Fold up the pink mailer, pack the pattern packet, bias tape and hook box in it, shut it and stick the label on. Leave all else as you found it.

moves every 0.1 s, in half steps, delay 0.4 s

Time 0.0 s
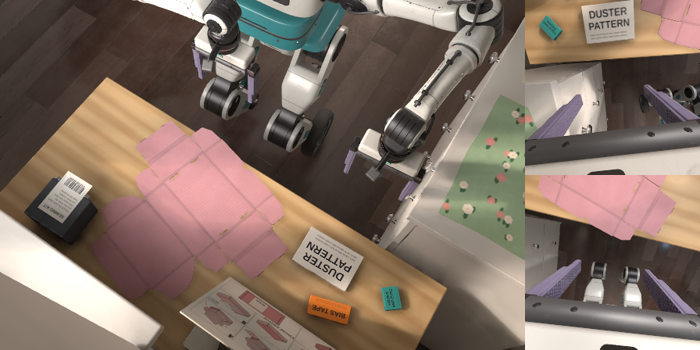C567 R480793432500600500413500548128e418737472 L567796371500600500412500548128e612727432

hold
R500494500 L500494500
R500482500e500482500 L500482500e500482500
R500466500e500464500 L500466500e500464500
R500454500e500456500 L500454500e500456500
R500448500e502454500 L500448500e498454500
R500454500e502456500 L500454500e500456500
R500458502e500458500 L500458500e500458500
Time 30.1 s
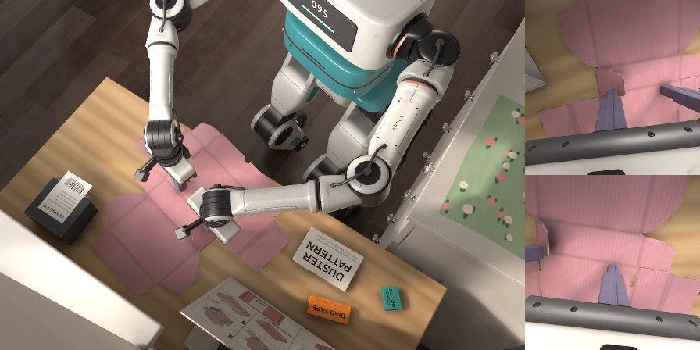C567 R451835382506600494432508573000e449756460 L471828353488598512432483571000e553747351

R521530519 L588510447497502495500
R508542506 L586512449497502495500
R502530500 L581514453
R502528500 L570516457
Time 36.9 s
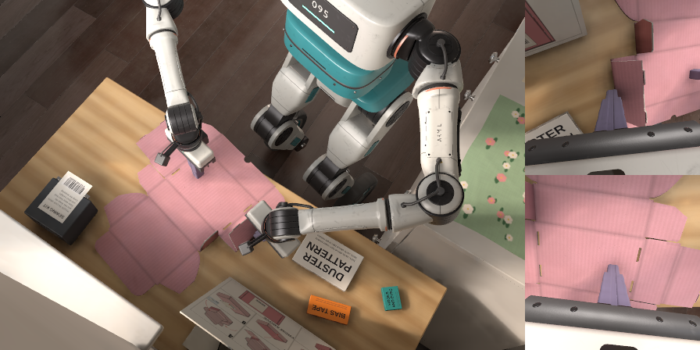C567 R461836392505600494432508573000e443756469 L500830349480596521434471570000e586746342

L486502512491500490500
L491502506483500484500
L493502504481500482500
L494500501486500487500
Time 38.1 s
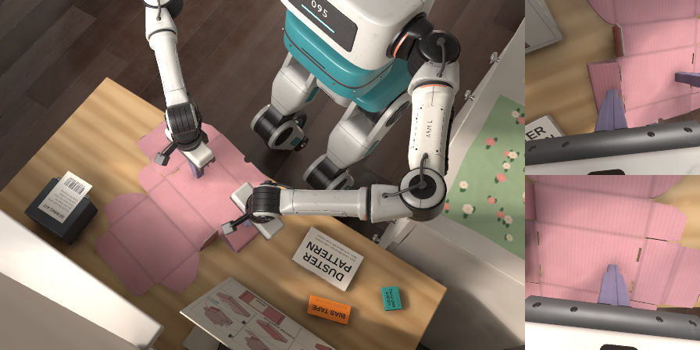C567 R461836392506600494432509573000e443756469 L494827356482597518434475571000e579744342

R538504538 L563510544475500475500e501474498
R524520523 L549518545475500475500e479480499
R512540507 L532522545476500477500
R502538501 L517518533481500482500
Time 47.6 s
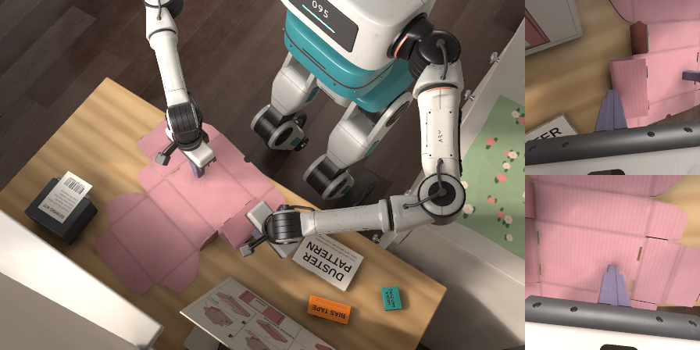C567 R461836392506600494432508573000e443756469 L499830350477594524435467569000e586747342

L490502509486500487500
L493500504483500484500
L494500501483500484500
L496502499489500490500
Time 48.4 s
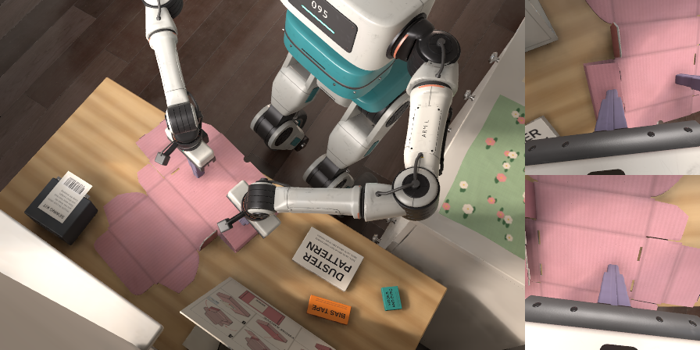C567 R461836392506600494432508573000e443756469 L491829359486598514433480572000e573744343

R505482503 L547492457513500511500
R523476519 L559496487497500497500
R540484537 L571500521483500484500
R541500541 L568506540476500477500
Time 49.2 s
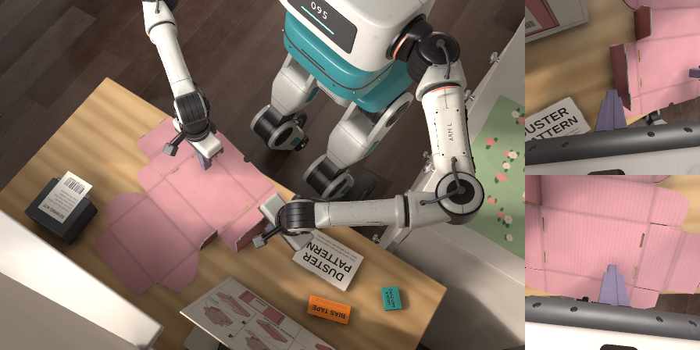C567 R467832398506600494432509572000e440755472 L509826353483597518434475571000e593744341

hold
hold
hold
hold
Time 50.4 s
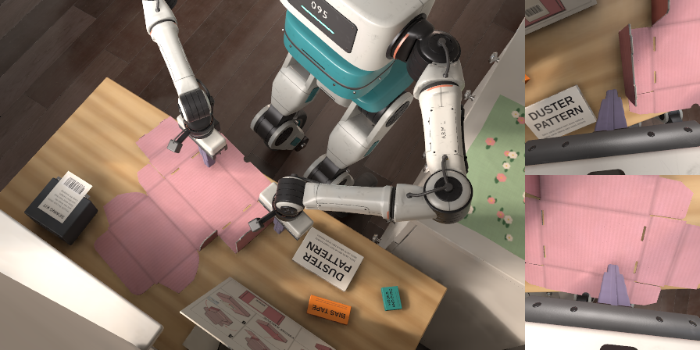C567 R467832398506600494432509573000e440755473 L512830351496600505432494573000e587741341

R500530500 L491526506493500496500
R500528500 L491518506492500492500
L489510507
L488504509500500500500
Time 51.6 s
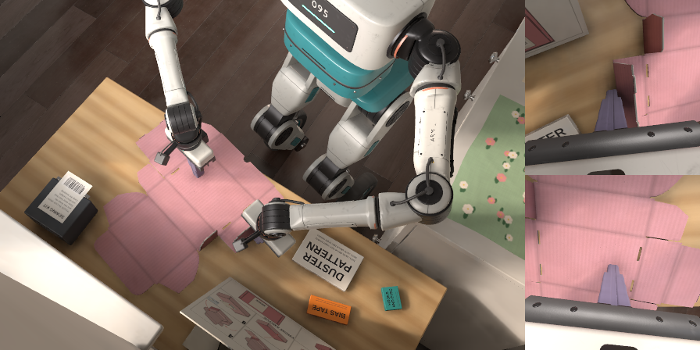C567 R461836393506600494432508573000e443756469 L501835348485598516433478571000e580747342

L467490533502502501500
L466498536499502496500
L468504535
L474506527498500499500
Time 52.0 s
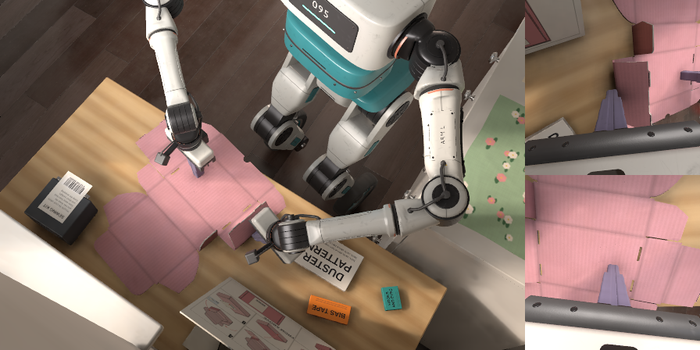C567 R461835393505600494432508573000e443756469 L499831350473592528437461567000e588749342

L482506519492500494500
L488504511486500485500
L491500506483500482500
L494500501481500484500
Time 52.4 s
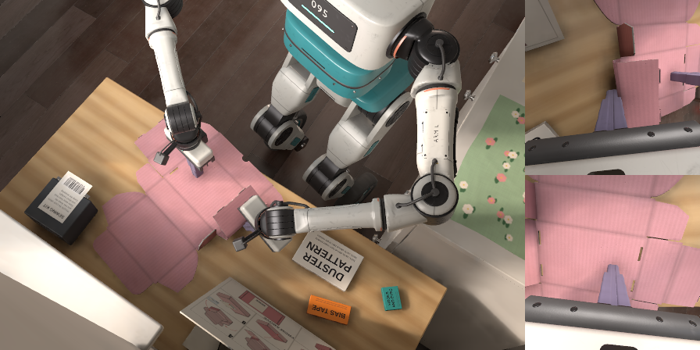C567 R461836393505600494432508573000e443756469 L493830356475593527437463568000e583748342

L496502499489500488500
L498502499497500495500
R504528499
hold
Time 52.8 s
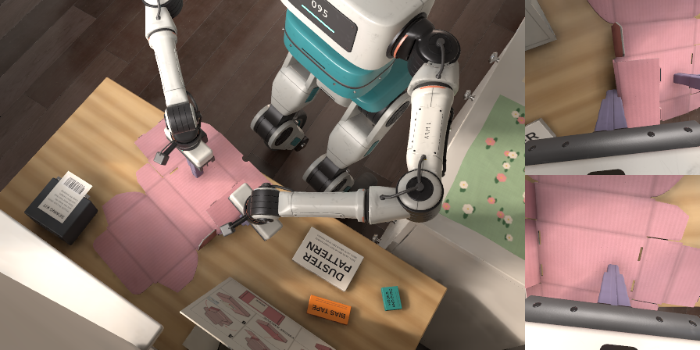C567 R461836393505600494432508573000e443756469 L491830359484597517434476571000e575746343

hold
L510490483511500510500
R504524499 L525478467519500518500
R504504499 L536480456519500518500
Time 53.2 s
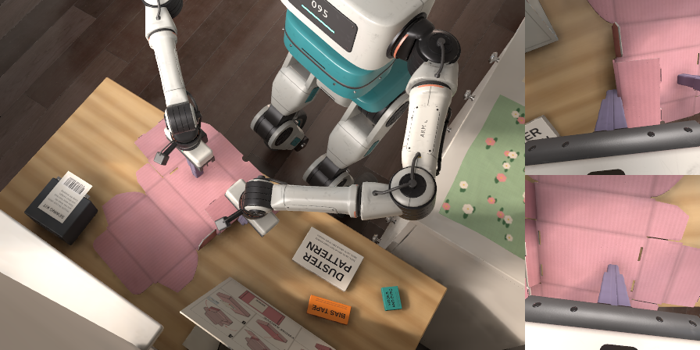C567 R461836393505600494432508573000e442756469 L491830359487598514433481572000e572744344

R507482502 L543488458513500511500
R524476521 L559496487500500498500
R537484540 L572502523483500484500e539472498
R536500544 L568508540476500477500
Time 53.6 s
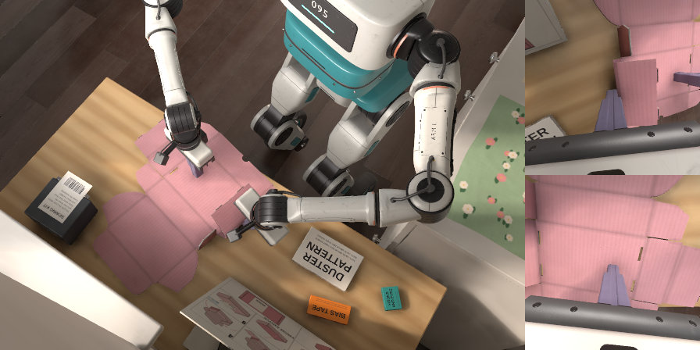C567 R461835393505600494432508573000e442756469 L495826354479595522435469569000e580745342

R529512532 L557512545475500475500
R517530516 L540520543475500475500
R505542505 L525522541478500479500
R500530500 L512514524486500487500
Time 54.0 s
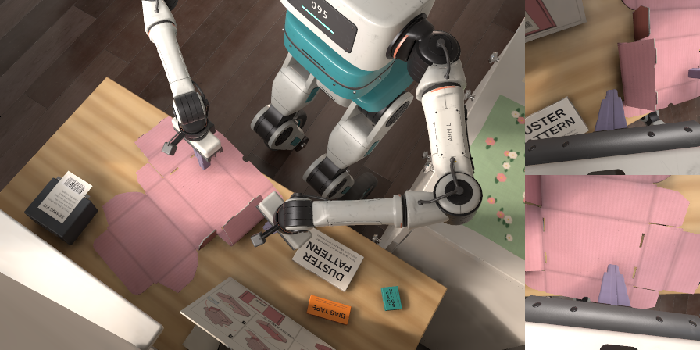C567 R466832398506600494432509572000e440755473 L508826354483597518434475571000e592744341

R500528500 L503508505
hold
hold
hold
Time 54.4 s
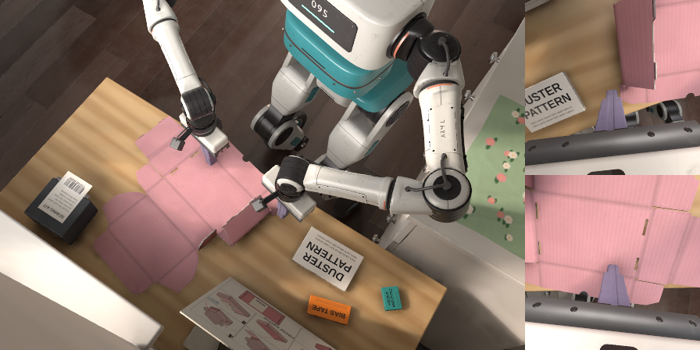C567 R469836401506600493432509572000e439756475 L516829363499600499432500573000e585740342

L497522503
L497540503
L496534501
L498520499
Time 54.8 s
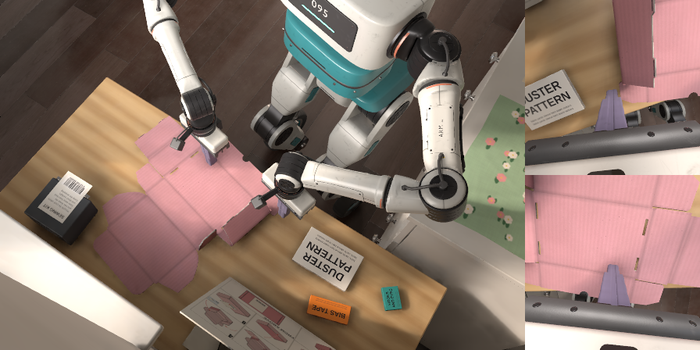C567 R469836401506600494432509573000e439756475 L516830363499600500432500573000e585741342

L495510503
L491504506
L491502506
L495500503
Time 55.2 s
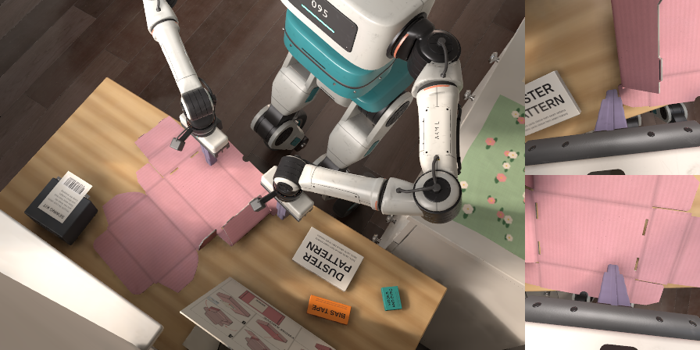C567 R469836401506600494432509573000e439756475 L516836364500600500432500573000e584743342

L493492504502500500500
L491480506
L486472510
L483468515
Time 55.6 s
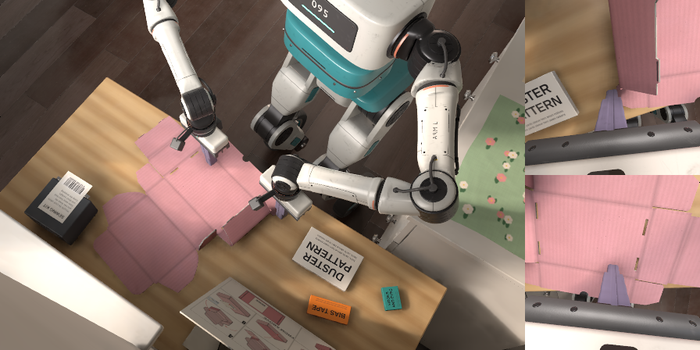C567 R469836401506600494432508573000e439756475 L515836365500600499431500573000e582744342

L478468520
L477474522
L480486518
L488502509
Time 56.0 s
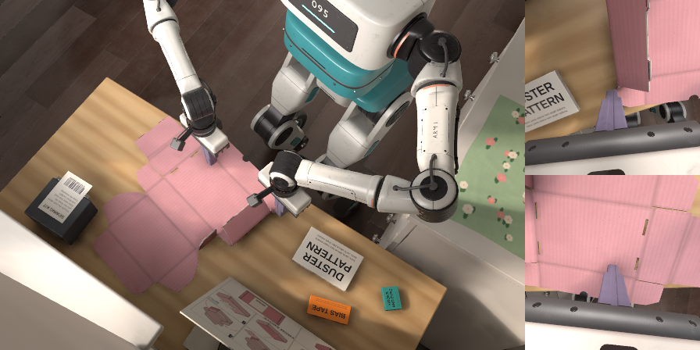C567 R469836401506600494432508573000e439756475 L515832365501600499431501573000e581742342

L507520488e520504497
L522536472e534508495
L519546477
L506546492
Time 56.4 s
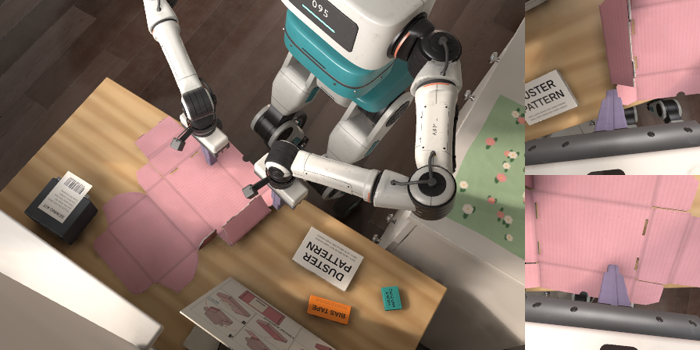C567 R469836401506600494432508573000e439756475 L513826368502600499431502573000e579740342

L493528504
L488508509502500501500
L486488512511500510500
L486476512521500519500
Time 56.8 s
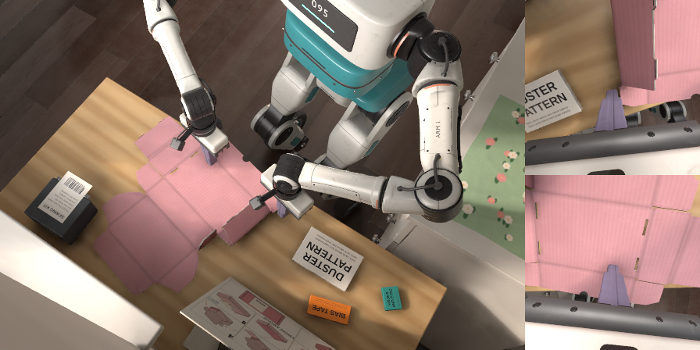C567 R469836401506600494432509573000e439756475 L516834364500600500432500573000e583742342

L482474517527500526500
L479480522527500526500
L475490525524500523500
L472500528521500517500
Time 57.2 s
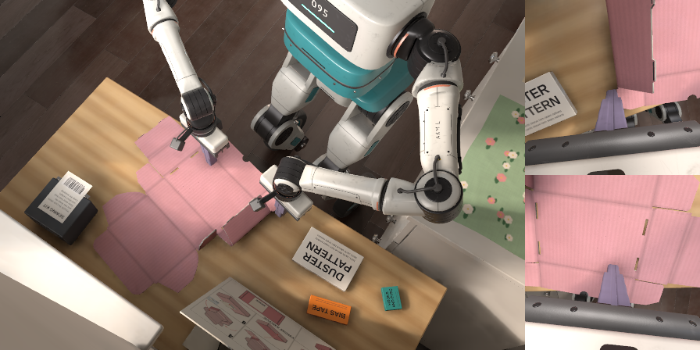C567 R469836401506600494432509573000e439756475 L514834366495600505432493573000e584743342

L475506523513500511500
L478504520503500503500
L483486515495500495500
L485468512489500490500
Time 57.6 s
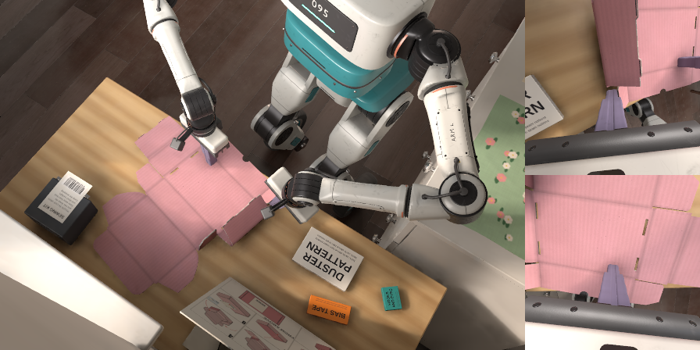C567 R469836401506600494432509573000e439756475 L510830371477594524435467569000e596745342

L474476521489500488500e444472498
Re502508500 L465500534491500490500e429484504
L467522533494500493500
L472536528
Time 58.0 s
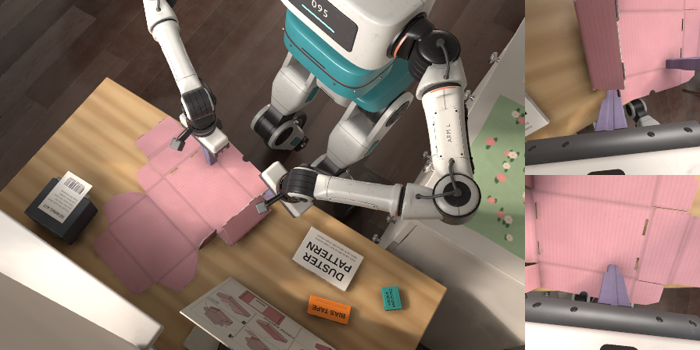C567 R469836401506600494432509573000e439756475 L506828375477594524436466569000e593746342

L482546519
L486544510
L493528504
R500524500 L494512500
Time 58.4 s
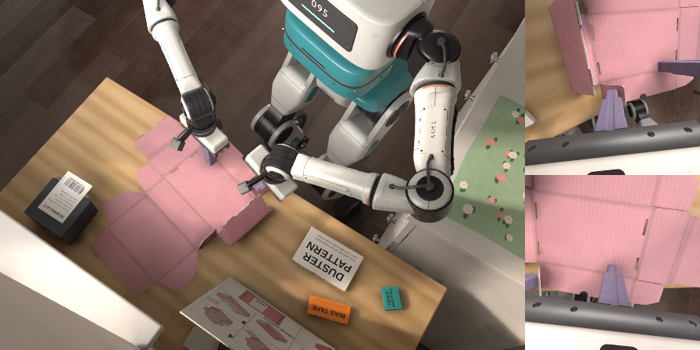C567 R469836401506600494432509573000e439756475 L499829382483597518434475571000e580743342

R497498503 L488504495498500499500
R487470507 L481494488495500495500
R459462510502500501500 L470488479492500494500
R433470511505500505500 L462482473492500492500
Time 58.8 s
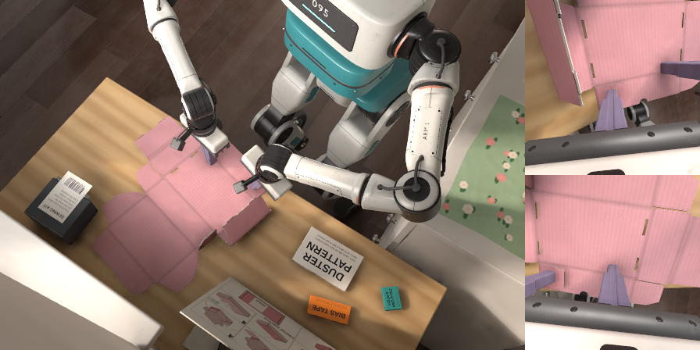C567 R469836401505600494432508573000e439756475 L498834384483597518434475571000e575747343

R418484509508500506500 L444490459492500492500
R411490506508500508500 L428498444492500494500
R410494502 L421502440493500496500
R412498496 L421504442493500496500
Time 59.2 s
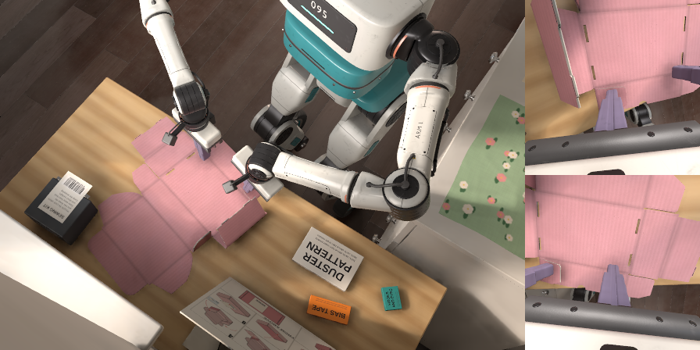C567 R463830403505600495432507573000e438753477 L493832381487598514433481572000e570746344

R411504492500500502500 L436510452493500496500
R415508489 L454518464
R420508487 L474532480
R431508489 L490544494
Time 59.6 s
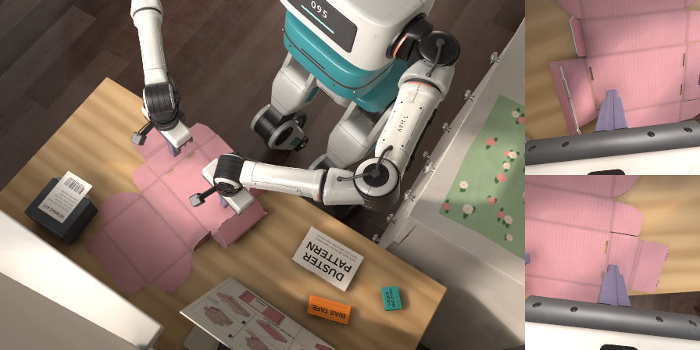C567 R444828404501600500432501573000e437750478 L477832369492599509432488572000e556746349

R459504494 L498532499498500500500
L500532498
R495506495
hold
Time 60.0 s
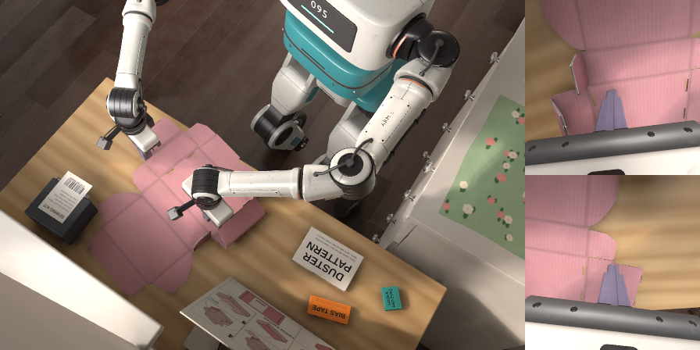C567 R425829402501600500432500573000e438750475 L469835363494600507432491573000e545749356

hold
hold
hold
R497504497
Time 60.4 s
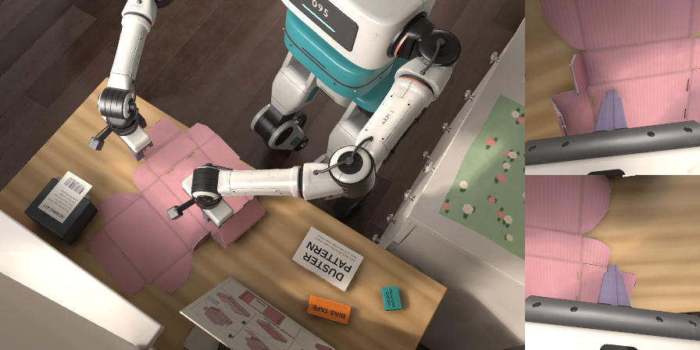C567 R422829401500600500432500573000e439751473 L469836363494600506432492573000e545750357

R494506493
hold
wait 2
L498508499
R495508497 L495488497
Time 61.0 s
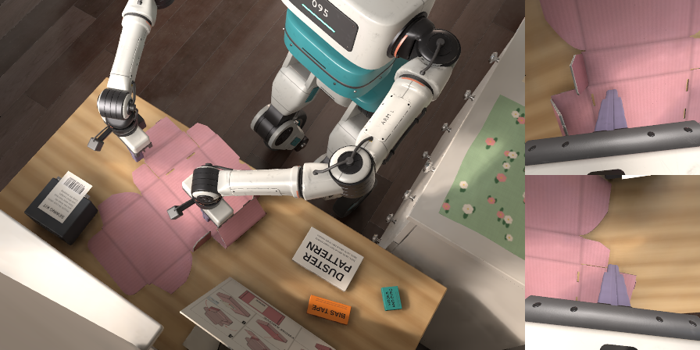C567 R422829401500600500432500573000e439751473 L469836363494600506432492573000e545750357

R491522496500502500500 L486484495
R487534497500504500500 L478496493500502502500
R489532499 L483524496
R495522497 L494542500500502500500
R504508493 L500532500
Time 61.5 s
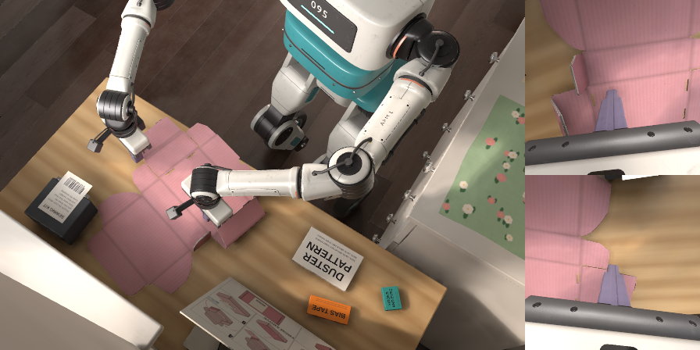C567 R421830400500600500432500573000e440751473 L468835362495600506432492573000e545749357

R506506490
R504506491
hold
R502494493
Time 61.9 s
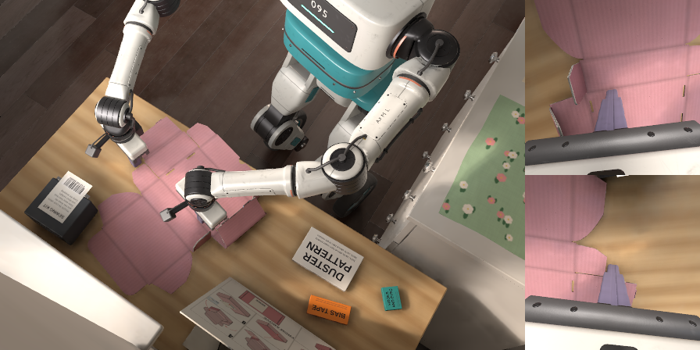C567 R420836400500600500433500574000e442754470 L465835361494600507433491573000e541750359

R504482491
R509472485
R512470482
R517472477
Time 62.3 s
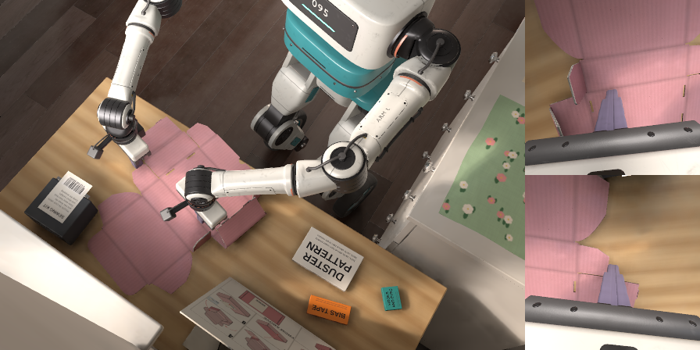C567 R420836399500600500433500574000e442754469 L465835361494600506433492573000e541751360

R520476474
R517488477
R507504488
R489522507
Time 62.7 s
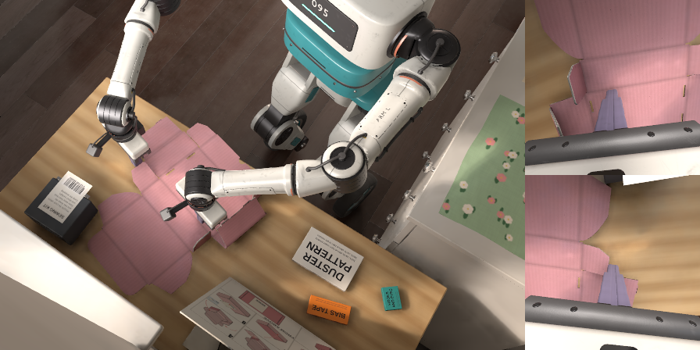C567 R421830398499600501433499574000e442751469 L465836361495600506433492573000e541751360

R475536523
R478546520
R489546507
R502532493
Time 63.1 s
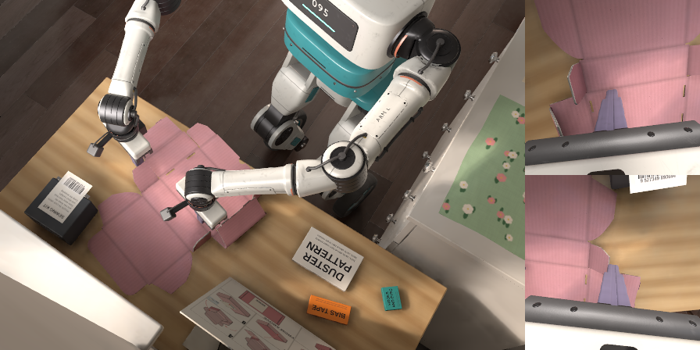C567 R423826396499600501433499574000e442749467 L465835361494600506433492573000e541751360

R509510485500500498500
R509490485489500490500
R509478485479500481500
R513476480473500474500
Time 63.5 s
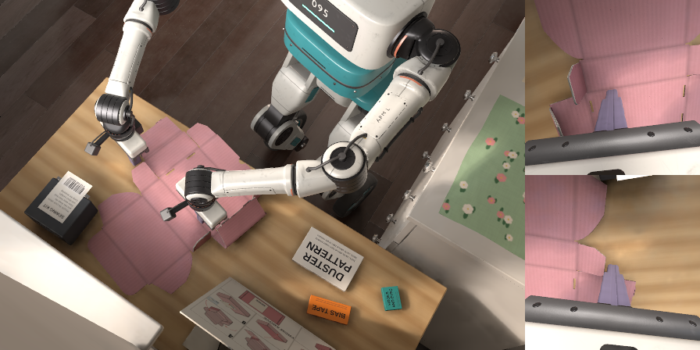C567 R420834400500600500433500574000e441754470 L465835361494600506433491573000e541751360

R518480475473500474500
R522490472476500477500
R523502469481500482500
R520510474489500490500
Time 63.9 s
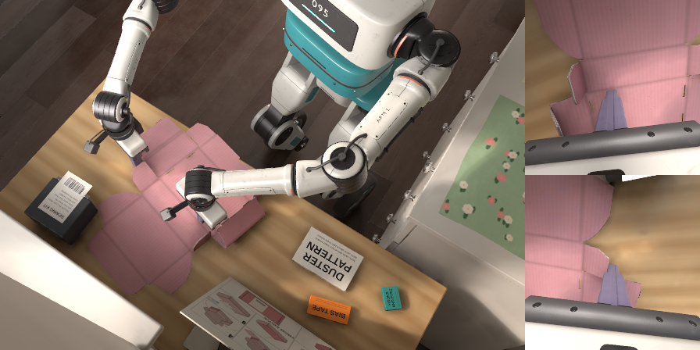C567 R422833398507599491433511574000e440754473 L465835361494600506433492574000e541751360

R516508475
R513488480505500505500
R510470483513500509500
R518478475513500509500
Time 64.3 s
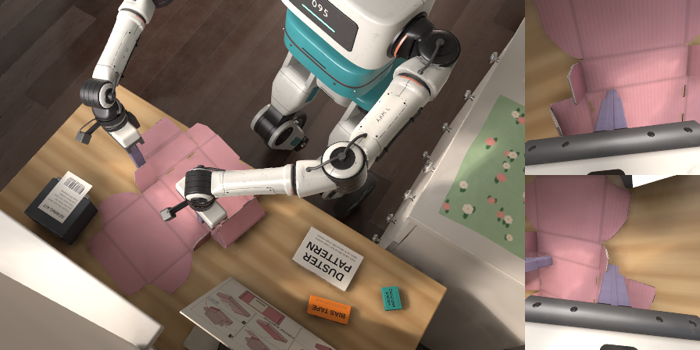C567 R426829392524594474437535569000e438757479 L465835361494600506433492574000e541751360

R528502464510500508500
R530524463505500505500
R525538469502500501500
R517548477
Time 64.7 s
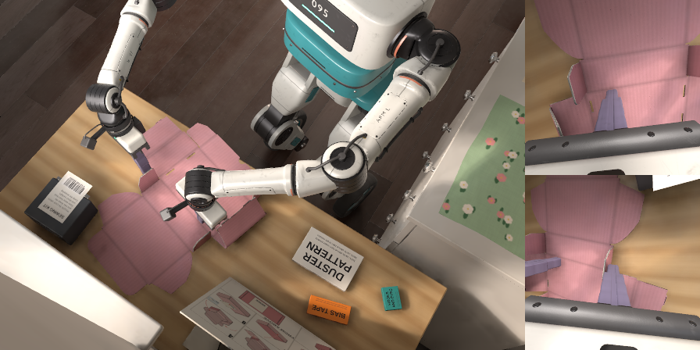C567 R430826388522595476436532570000e439755475 L465835361495600506433492574000e541751360

R510546483
R504530491
R500510498500500502500
R499490504505500503500
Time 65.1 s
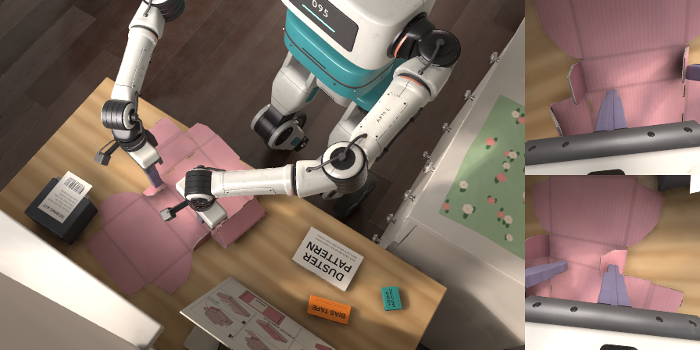C567 R437829381517597481435526572000e444755466 L465835361494600506433491574000e541751360

R498466517510500506500 L500528500
R501458535513500511500 L500508500
R501466553516500513500 L505488503
R495482576516500513500 L526480522e529476474
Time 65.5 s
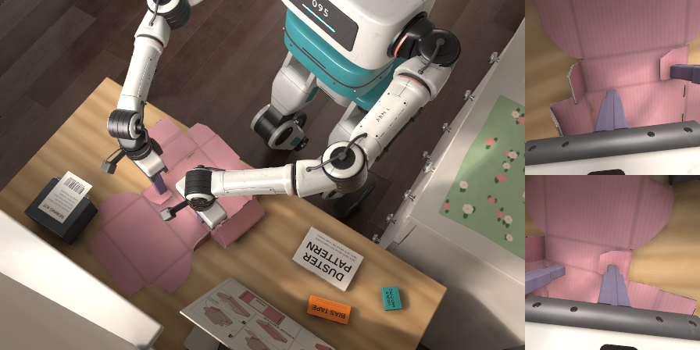C567 R438834380517597481435525572000e446758464 L465835361494600506433492574000e541751360

R487494594514500513500 L550484543e544470464
R471504598511500510500 L553498544e542484471
R460510595507500504500 L539510533
R455514592507500502500 L519532520
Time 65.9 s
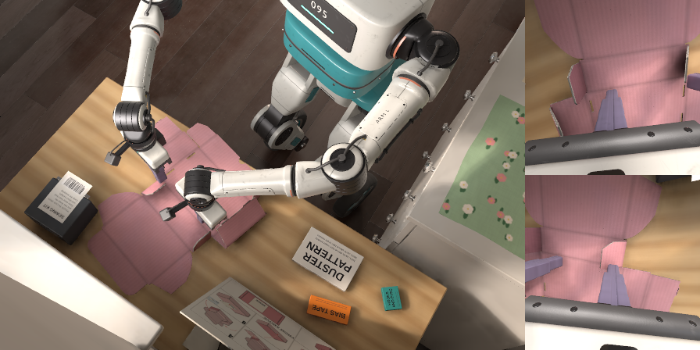C567 R438827387509599490434514574000e442752468 L465835362495600507433492574000e542750359

R457514591507498502500 L506544507
R460514585 L500532502500500500500
R463518573502500500500
R477512541
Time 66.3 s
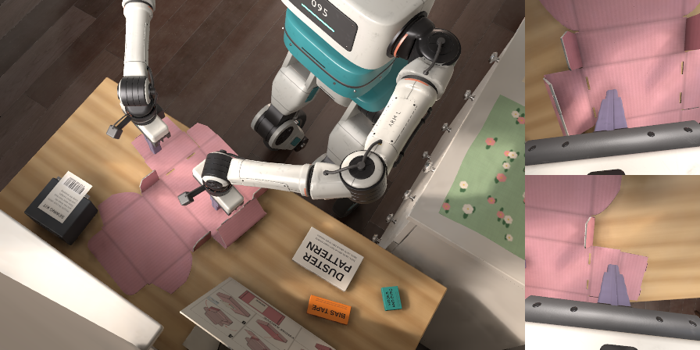C567 R432827408501600497433503574000e435748484 L475833370494600506433491574000e550746353

R492504510
L500532502
hold
R498506499
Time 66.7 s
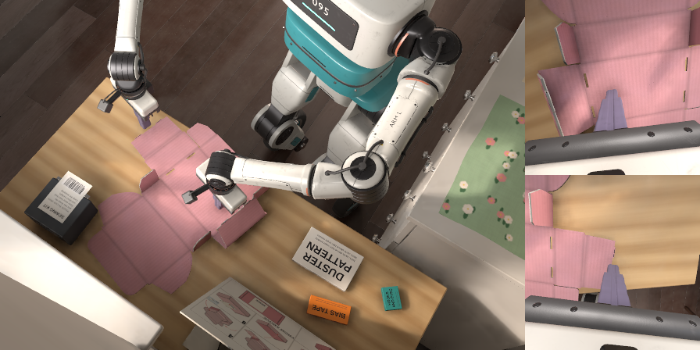C567 R424829427500600499433500574000e432749500 L476835371494600506433492574000e550747353

R499524496
R501540496
R501534496
R499520496
